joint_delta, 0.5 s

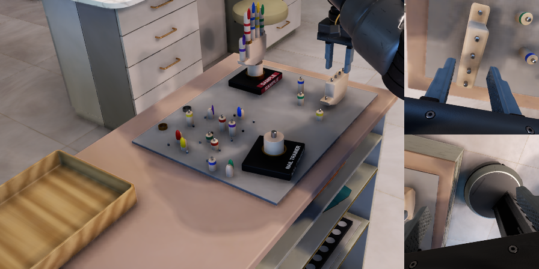R joints 132 34 -110 131 -70 29 -131, 400 -221 260, 0 0 -100, -68 -73 0, 110. L joints 107 -5 -113 85 -67 18 111, 513 -17 115, 1 0 -100, 94 35 1, 42. Torso joints 741. Camera -331 851 708, 74 -38 -56, -51 -86 -8

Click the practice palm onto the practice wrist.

R500500500501500500501500 L440494475483522449497500
